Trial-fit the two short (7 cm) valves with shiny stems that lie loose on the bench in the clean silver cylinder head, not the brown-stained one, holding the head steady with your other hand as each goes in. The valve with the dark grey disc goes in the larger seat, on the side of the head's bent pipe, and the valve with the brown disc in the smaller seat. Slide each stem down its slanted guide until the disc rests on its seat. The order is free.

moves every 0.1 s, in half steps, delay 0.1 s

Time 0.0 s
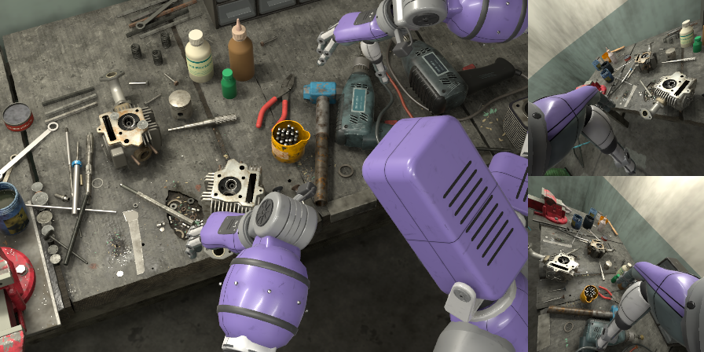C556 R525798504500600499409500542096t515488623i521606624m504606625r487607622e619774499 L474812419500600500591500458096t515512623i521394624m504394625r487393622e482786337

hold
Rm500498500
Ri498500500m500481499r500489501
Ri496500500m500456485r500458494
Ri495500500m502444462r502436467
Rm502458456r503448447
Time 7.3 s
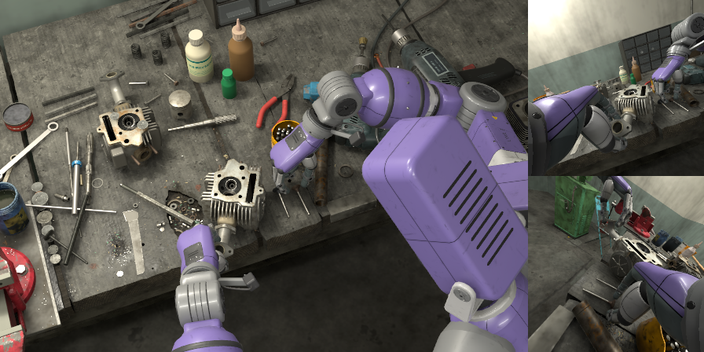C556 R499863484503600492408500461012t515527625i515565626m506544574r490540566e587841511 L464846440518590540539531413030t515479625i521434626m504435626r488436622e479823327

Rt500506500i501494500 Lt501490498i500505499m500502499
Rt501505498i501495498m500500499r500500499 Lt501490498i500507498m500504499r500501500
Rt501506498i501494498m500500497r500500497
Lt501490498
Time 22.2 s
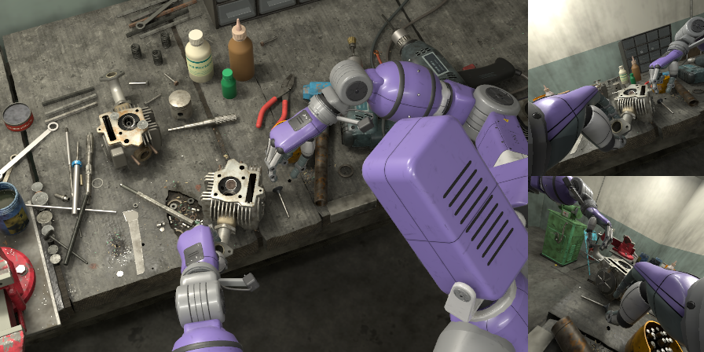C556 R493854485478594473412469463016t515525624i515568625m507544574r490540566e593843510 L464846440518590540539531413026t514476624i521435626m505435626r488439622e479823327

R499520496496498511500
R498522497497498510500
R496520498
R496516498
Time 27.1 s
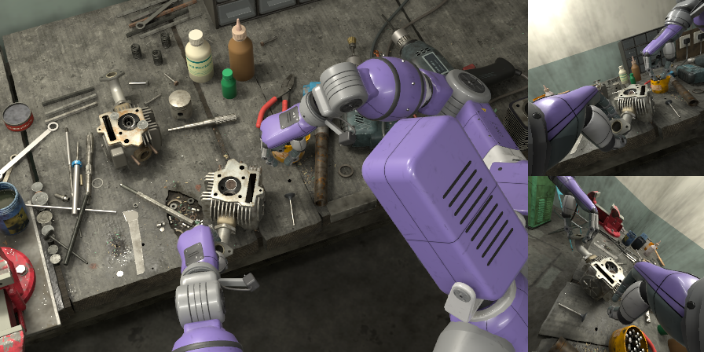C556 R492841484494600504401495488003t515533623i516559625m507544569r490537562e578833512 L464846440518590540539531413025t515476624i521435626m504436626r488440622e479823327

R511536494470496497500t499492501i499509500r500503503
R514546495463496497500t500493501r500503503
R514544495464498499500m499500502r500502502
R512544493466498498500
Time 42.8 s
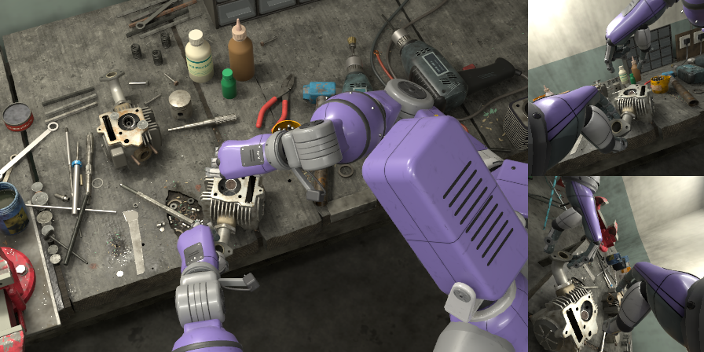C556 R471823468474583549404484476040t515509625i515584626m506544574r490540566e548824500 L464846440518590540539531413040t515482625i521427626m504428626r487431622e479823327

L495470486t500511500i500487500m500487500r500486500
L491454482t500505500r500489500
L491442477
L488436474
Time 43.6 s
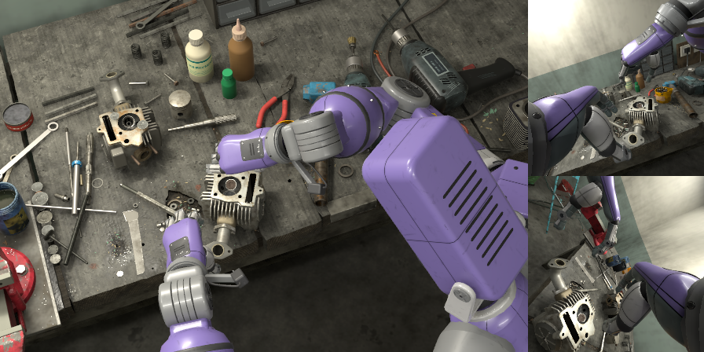C556 R471819467475585547404485477040t515509625i515584626m506544574r490540566e547821499 L460826432518590540539531413072t515497625i521410625m504410625r487410622e480816324

L496484495
R500500500
hold
hold
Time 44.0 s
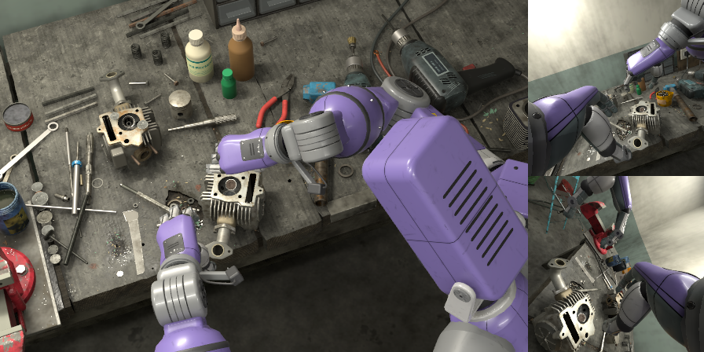C556 R471819467475585547404485477040t515509625i515584626m506544574r490540566e547821499 L459821430518590540539531413072t515497625i521410625m504410625r487410622e480814324

hold
hold
hold
hold
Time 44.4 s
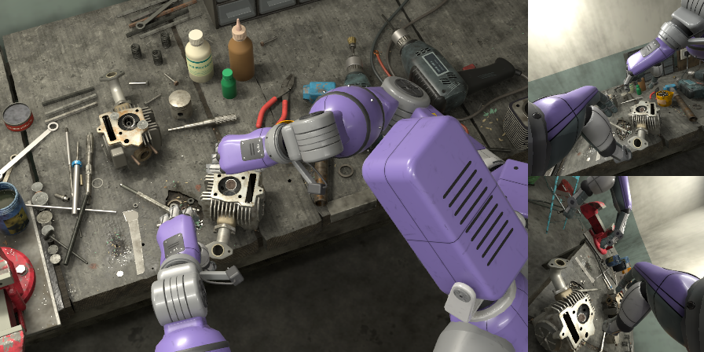C556 R471819467475585547404485477040t515509625i515584626m506544574r490540566e547821499 L459821430518590540539531413072t515497625i521410625m504410625r487410622e480814324

hold
hold
hold
hold
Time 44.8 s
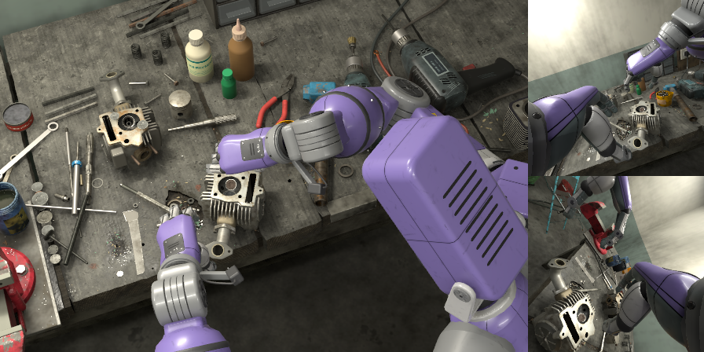C556 R471819467475585547404485477040t515509625i515584626m506544574r490540566e547821499 L459821430518590540539531413072t515497625i521410625m504410625r487410622e480814324

done
